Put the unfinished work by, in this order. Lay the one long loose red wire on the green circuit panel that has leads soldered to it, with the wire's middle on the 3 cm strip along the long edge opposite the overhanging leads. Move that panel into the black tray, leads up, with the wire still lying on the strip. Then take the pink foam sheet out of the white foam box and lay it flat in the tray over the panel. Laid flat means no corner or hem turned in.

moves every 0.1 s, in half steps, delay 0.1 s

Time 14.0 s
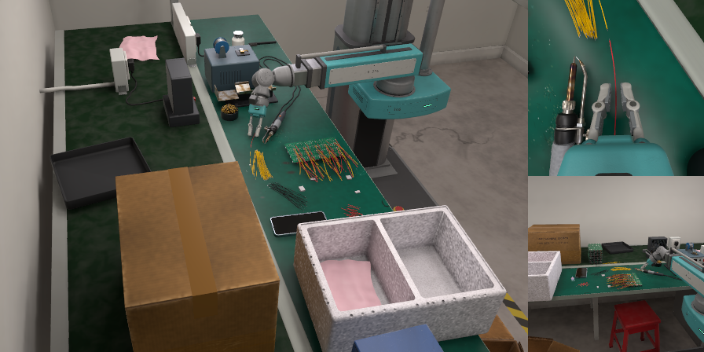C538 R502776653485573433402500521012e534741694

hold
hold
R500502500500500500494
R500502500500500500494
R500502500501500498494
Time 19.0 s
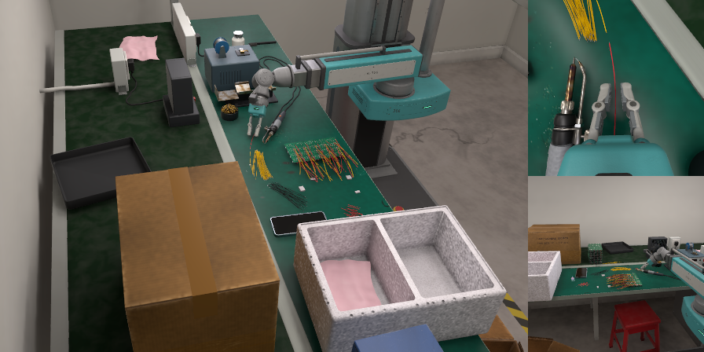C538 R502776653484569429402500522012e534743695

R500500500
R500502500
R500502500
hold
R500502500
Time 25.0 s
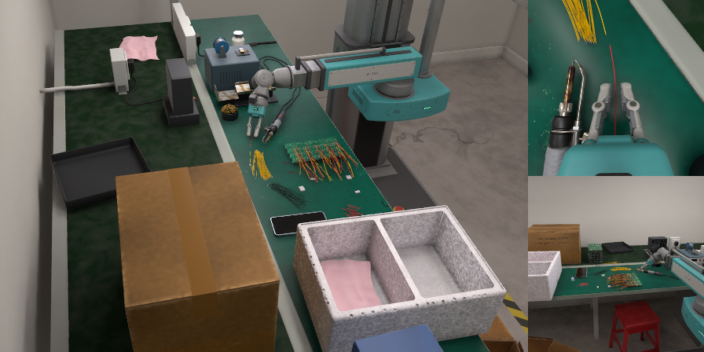C538 R502776653484568428402500521012e533744695

R500504500
hold
hold
hold
hold
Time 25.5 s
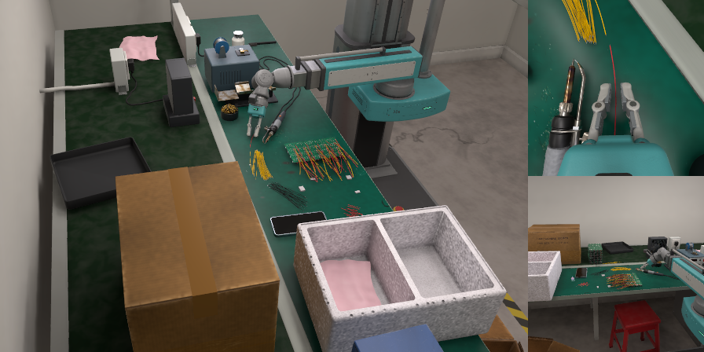C538 R502776653484567428402500521012e533744696

R500502500501500498500
R500502500500500500494
R500502500500500500494
R500502500501500498488
hold
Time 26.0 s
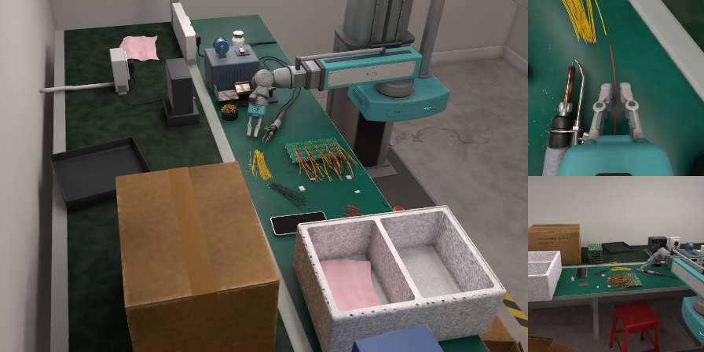C538 R501776653484567428402500522007e534744696

hold
hold
hold
hold
hold
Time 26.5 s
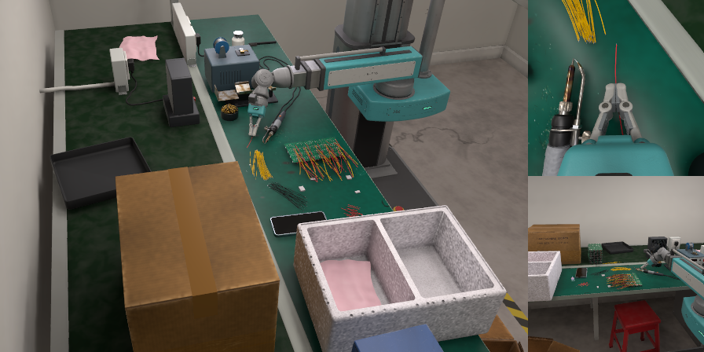C538 R501776653484567428402500522000e533744696

hold
hold
hold
R502498497497500501500
R502494497495500501500
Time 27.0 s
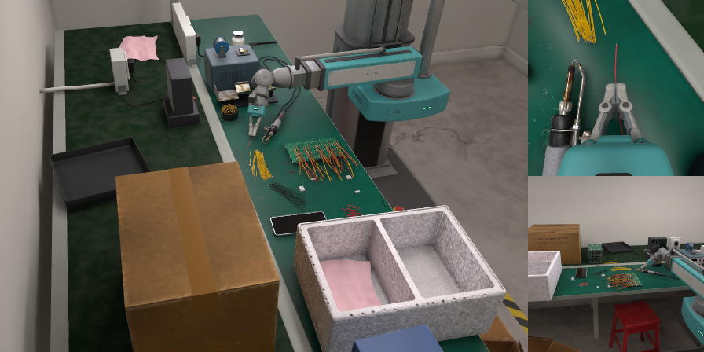C538 R501776653484567428402500522000e533744696

R501490498493500503500
R499490502493500503500
R500494500496500500500
R500498500
hold
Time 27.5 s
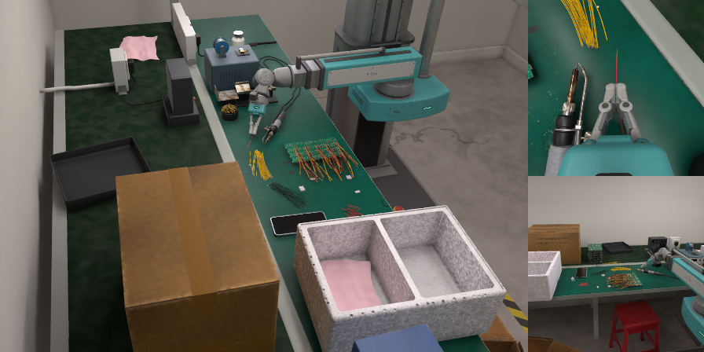C538 R502775653483563424402500522000e534744697

hold
R500500500500500500512
hold
hold
hold
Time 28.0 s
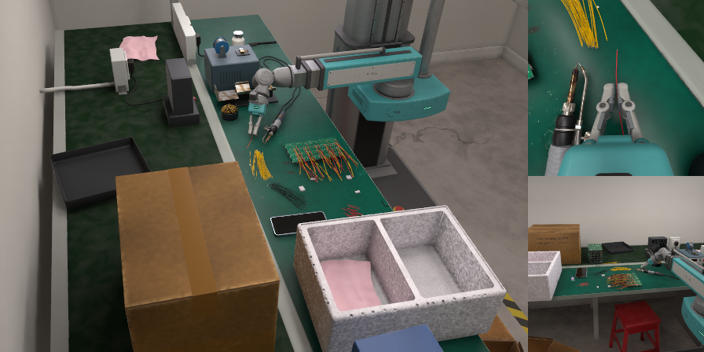C538 R502775653483563424402500522007e534744697

hold
hold
hold
hold
R500502504502494501500
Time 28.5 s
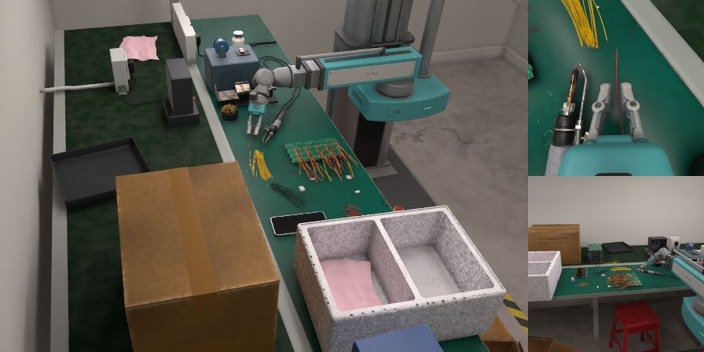C538 R502775653483563424402500522012e534744697

R498504508503490499500
R497506505503494499500
R500506500504498500500
R501504498504500500500
R500502500
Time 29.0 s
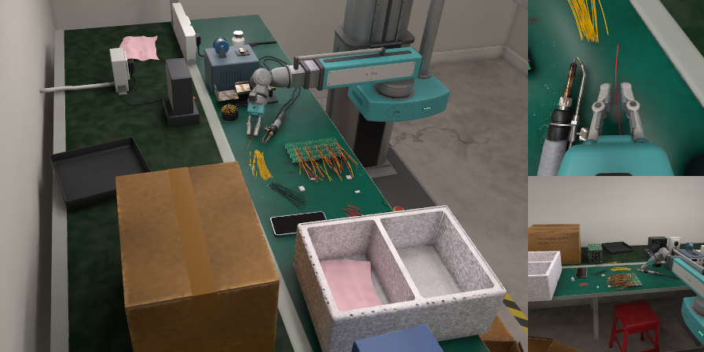C538 R501776654487565426401499517012e532744697

R500502500503500499500
hold
R500502500
R500502500503500499500
R500502500
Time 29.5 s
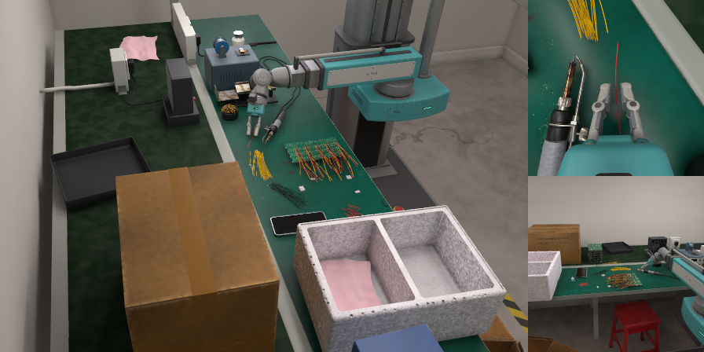C538 R501776654487567427401499517012e532744697

R500500500500500500500
hold
hold
hold
R500502500503500499494
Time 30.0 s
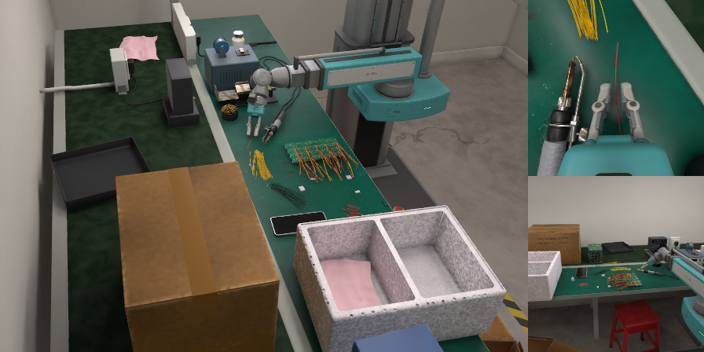C538 R501776654487567427401499517012e532744697

R500502500503500499494
R500502500500500500494
hold
R500502500500500500495
hold
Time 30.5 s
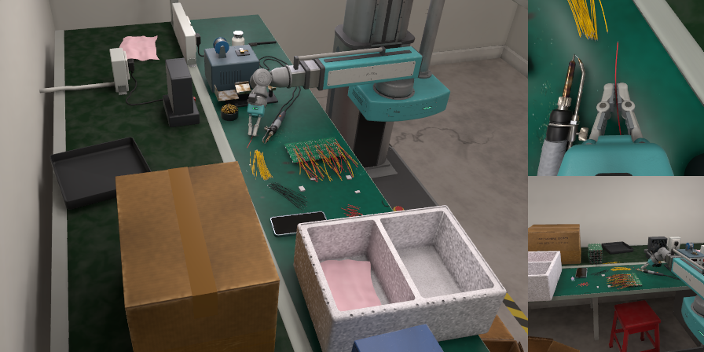C538 R501777654487567427401499517002e532744697

hold
hold
hold
hold
hold
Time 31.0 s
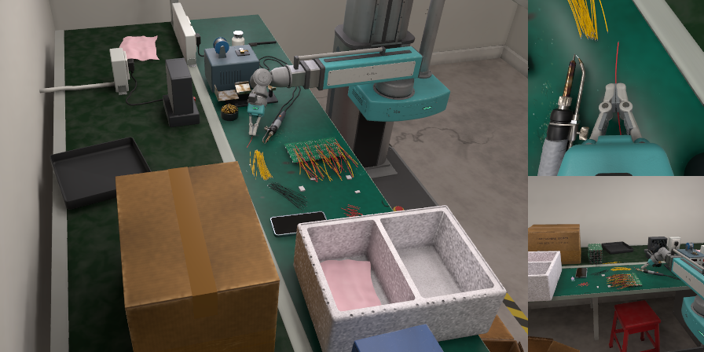C538 R501776654487567427402499517000e532744697

hold
R498500499
R498498499497500501510
R498496499497500501504
R501496498497500501500
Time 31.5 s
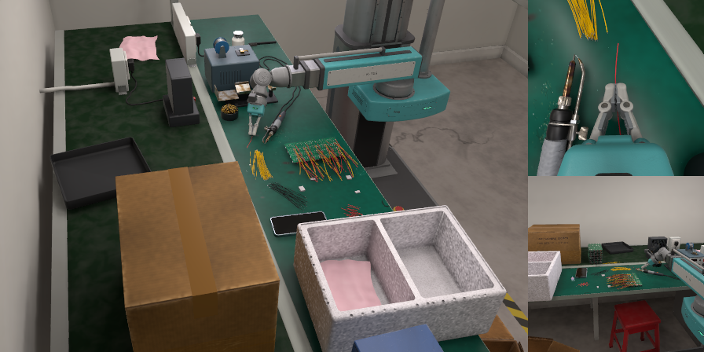C538 R501776654487566426402499517003e532744697

hold
R500498500
hold
hold
R500500500
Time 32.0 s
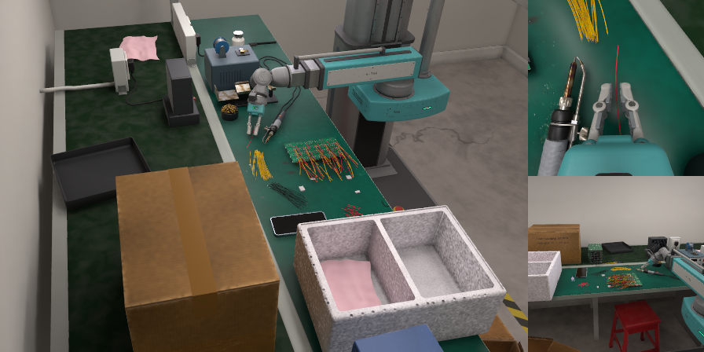C538 R501776654487565426402499517010e532744697

R500502500503500499500
R500504500
R500502500503500499497
R500502500
hold
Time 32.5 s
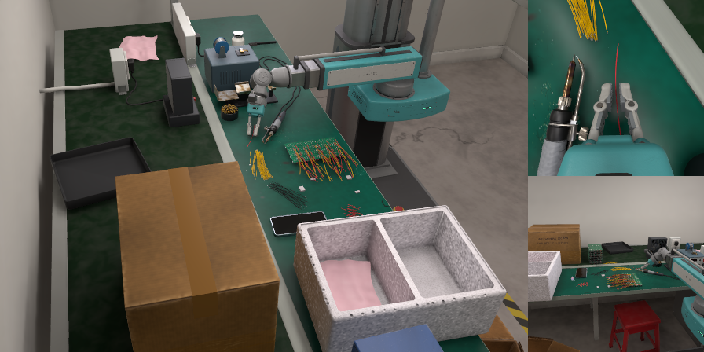C538 R501776654487567427402500517006e532744697

hold
hold
R500502500503500499500
hold
R500502500
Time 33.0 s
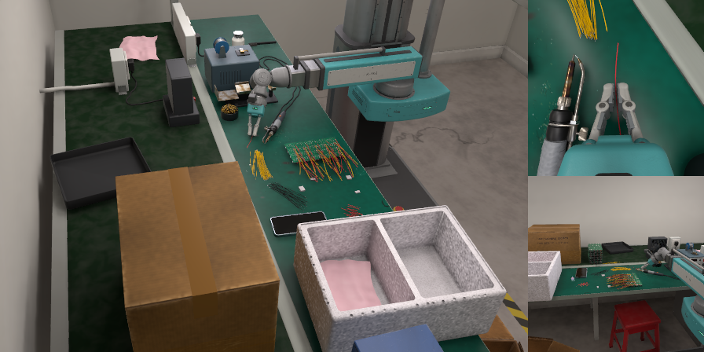C538 R501777654487567427402500517004e532744697

R500504500503500499500
hold
R498506499
R500506500503500499500
hold
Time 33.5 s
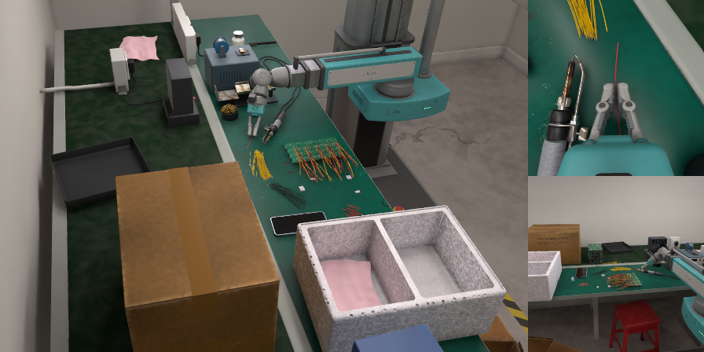C538 R501777654487568428402500517004e532744697

hold
R498506499503500499495
hold
hold
hold
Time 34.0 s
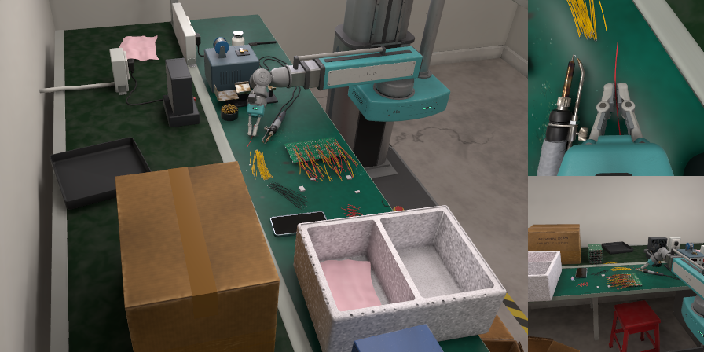C538 R501777654487568427402499517000e532744697

hold
hold
hold
hold
hold
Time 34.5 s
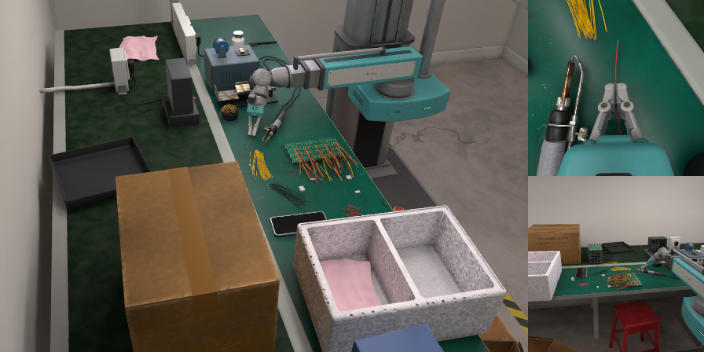C538 R501777654487568428402500518000e532744697

hold
R501500498
R501488498e500482496
R501468498e501468498
R500454500e500456500
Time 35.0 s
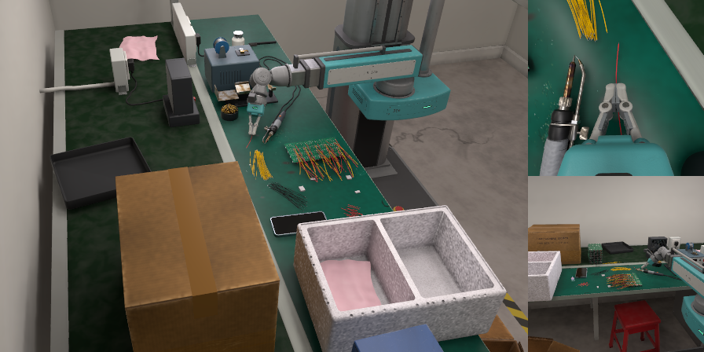C538 R501775654487568428402500517000e532742696

R500452500e500454500
R500512500e498492492
Re500532500
hold
hold
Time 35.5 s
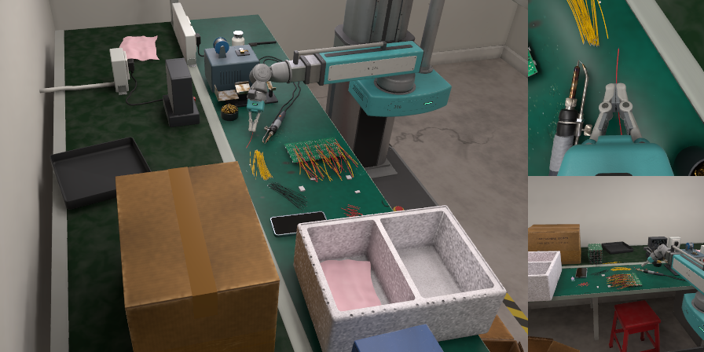C538 R501773654487569429402500517000e532738696

hold
R500486500490500501510
R500474500479500504500
R501468503476500505500
R501470503479500504500
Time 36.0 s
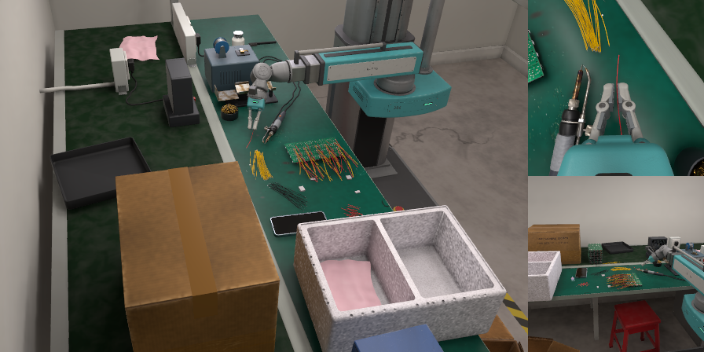C538 R501769654486561422402500517008e532739698

R500480500487500502500
hold
hold
R500498500500500500500
hold
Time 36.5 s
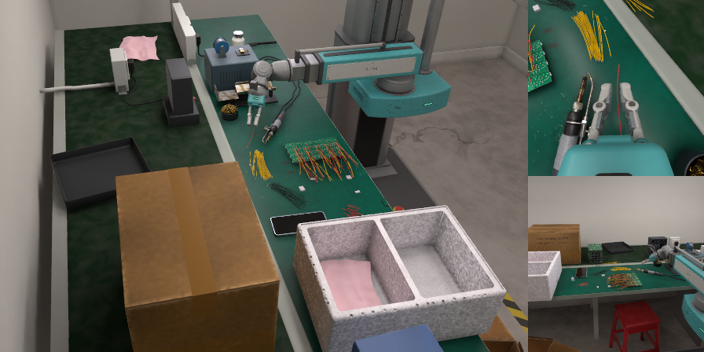C538 R501766654485554417402500517010e533739701

hold
R500500500
R500502500
R500504500
R500506500
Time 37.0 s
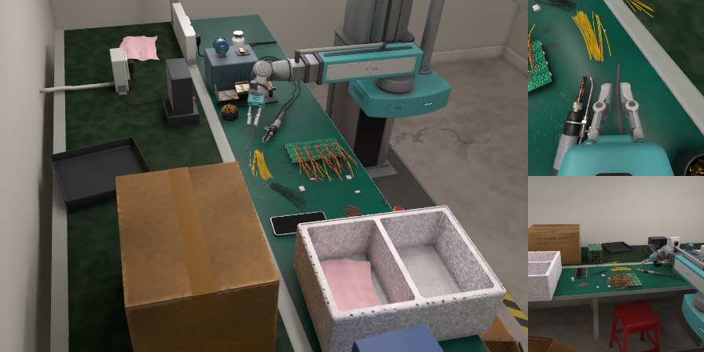C538 R501766654485555417402500517010e533739701

R500506500
R500506500e500508500
R500508500e500510500
R500510500e500510500
R500508500e500510500
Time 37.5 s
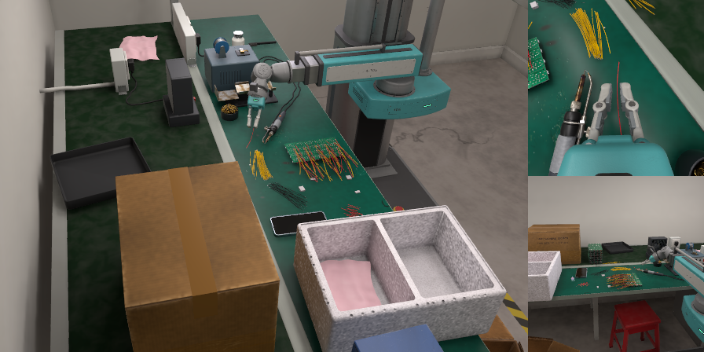C538 R501768654485554417402500517010e533741701

R500510500e500510500
R500510500e500510500
R500510500e500510500
R500510500e500510500
R500510500e500510500
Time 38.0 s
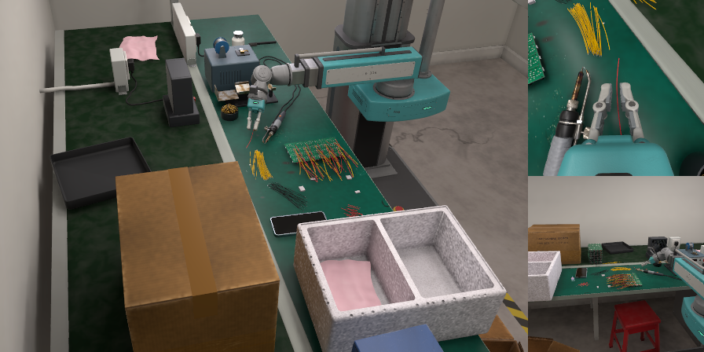C538 R501771654485554417402500517010e533744701

R500510500e500510500
R500508500e500510500
R500508500e500508500
R500508500e500508500
R500508500e500508500
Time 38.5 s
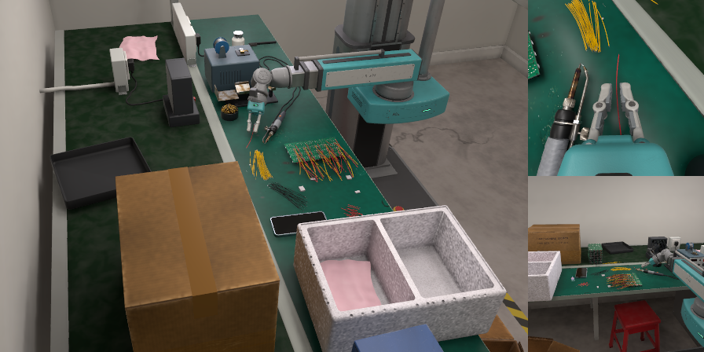C538 R501773654485554417402500517010e533746701

R500506500e500508500
R500506500e500506500
R500504500e500506500
R500504500e500504500
hold
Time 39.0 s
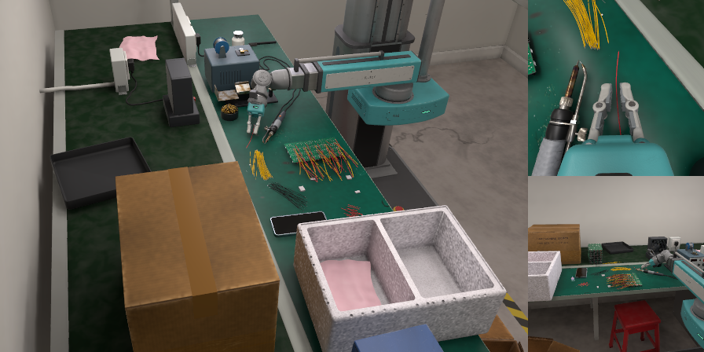C538 R501775654485554417402500517010e533748701

hold
hold
hold
R500504500502500501500
R500506500504500500500
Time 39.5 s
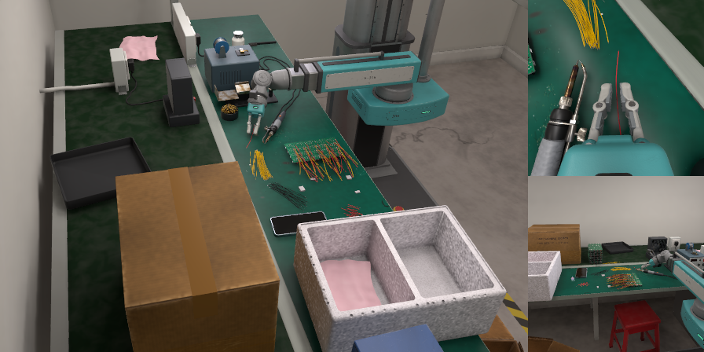C538 R501775654485555417402500517010e533748701

R500506500
R500504500504500498500
R500504500503500499500
R500502500503500499497
R500502500
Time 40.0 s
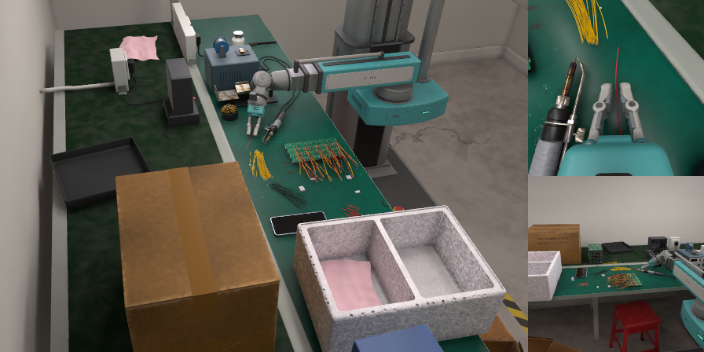C538 R501777654485557419402500517010e533749700

R500502500502500501500
hold
R502502501503500499497
R500502500503500499503
hold
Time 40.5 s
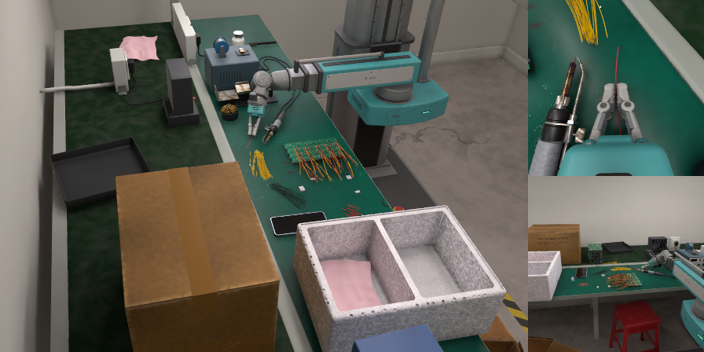C538 R501777654485558420402499518001e533749700

R500504500503500499500
hold
R500506500503500499497
hold
hold
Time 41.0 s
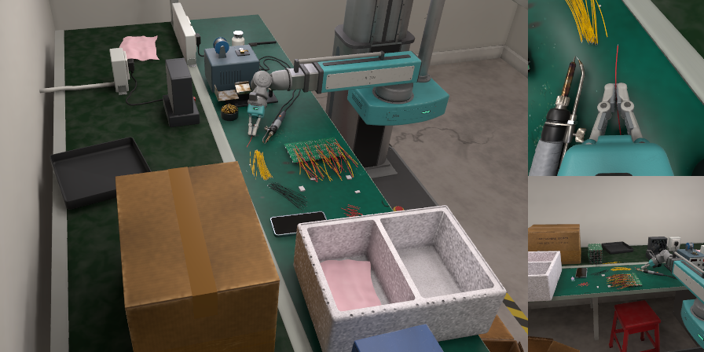C538 R501777654485558420402499518001e533748700

hold
hold
hold
hold
hold
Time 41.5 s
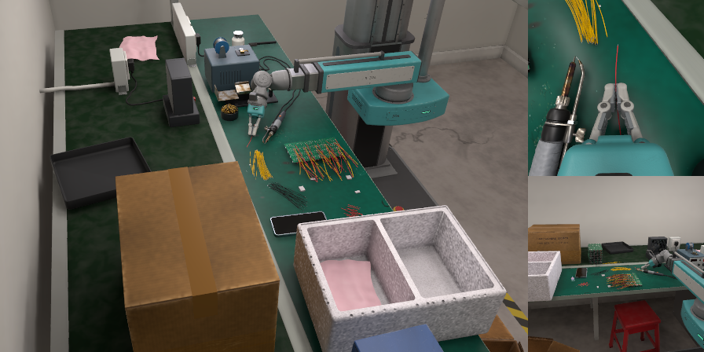C538 R501777654485558420402499518001e533748700

hold
R500502500
R500490500e498484499
R500470500e498468499
R500452500e497456501
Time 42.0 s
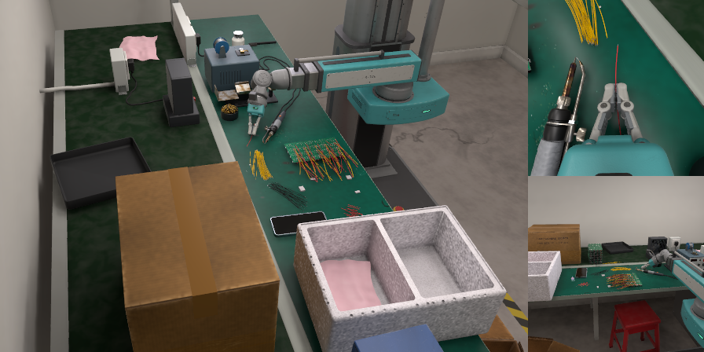C538 R501775654485559420402500518001e533747700

R500444500e499454502
R500444500e499456502
R500514500500500500500e498492492
Re499532497
hold
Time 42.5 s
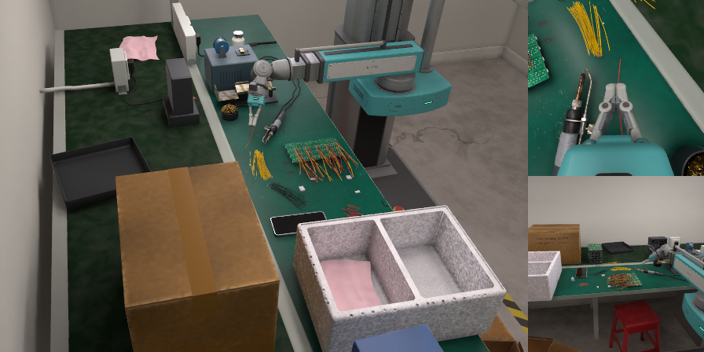C538 R501769654486560421402500518000e533738700

hold
hold
R499484502492502502510
R496474502484502504500
R498480503487502502500
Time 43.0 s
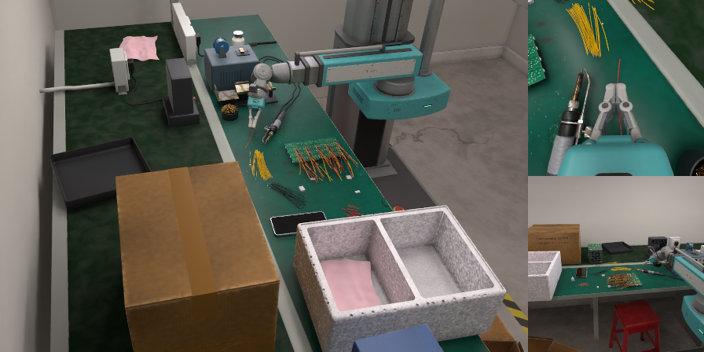C538 R501768654484555418402499519000e533741701

hold
hold
hold
hold
hold
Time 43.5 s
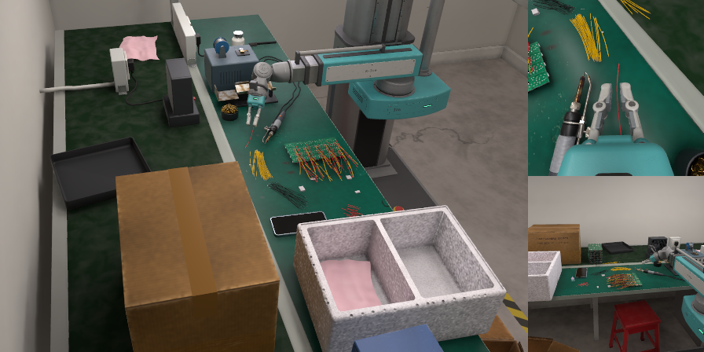C538 R501766655483551416402500519010e533741702

R500502500
R500504500
R500504500
R500506500
R500508500
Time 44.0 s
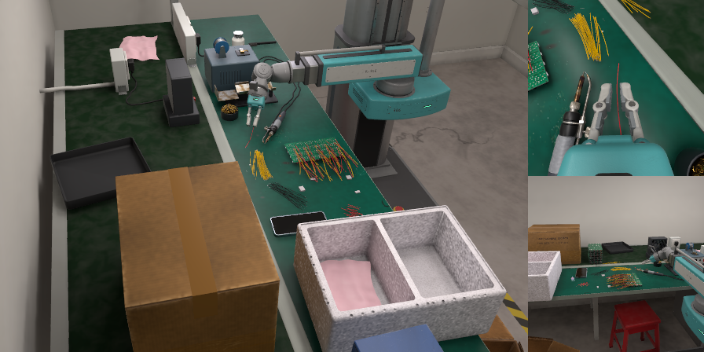C538 R501767655483551416402500519010e533742702

R500508500
R500508500
R500508500
R500508500
R500508500
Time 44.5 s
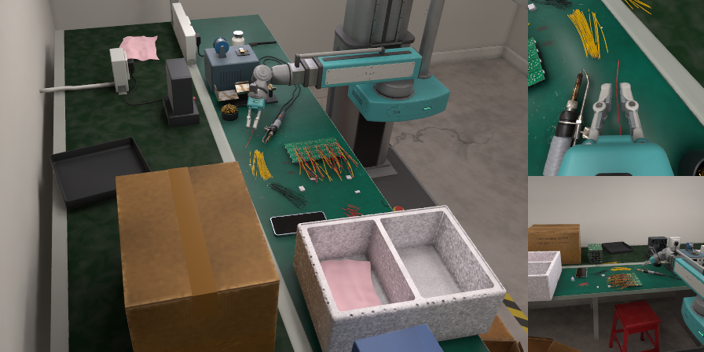C538 R501769655483551416402500519010e533744702

R500510500e500512500
R500510500e500512500
R500510500e500512500
R500510500e500512500
R500510500e500512500
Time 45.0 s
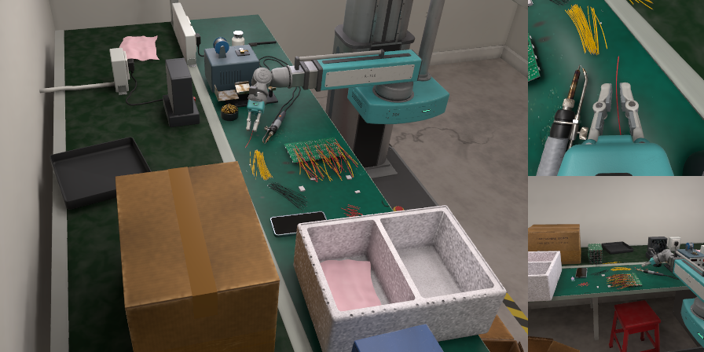C538 R501772655483551416402500519010e533747702

R500508500e500510500
R500508500e500510500
R500508500e500510500
R500508500e500508500
R500506500e500508500
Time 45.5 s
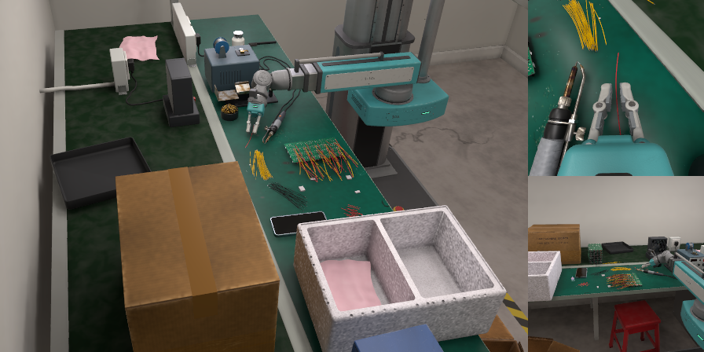C538 R501775655483551416402500519010e533749702

R500506500e500506500
Re500506500
R501502498
R501502498
R500502500
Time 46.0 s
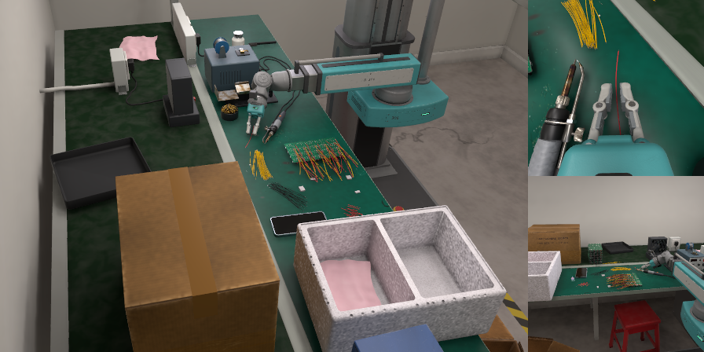C538 R501776655483552416402500519010e533751702

hold
hold
R500500500500500500497
hold
hold
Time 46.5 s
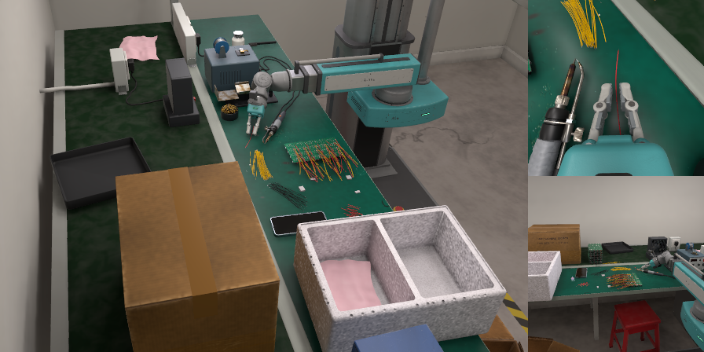C538 R501776655483552416402500519007e533751702

hold
hold
hold
hold
R500502500
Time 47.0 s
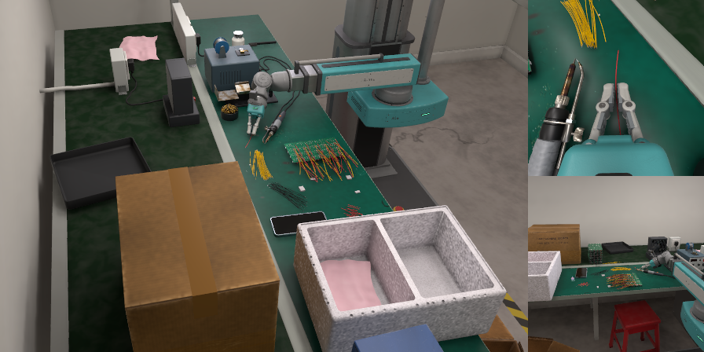C538 R501776655483552416402500519004e533751702

hold
R500502500503500499500
R500502500
R500504500
R500504500502500501500
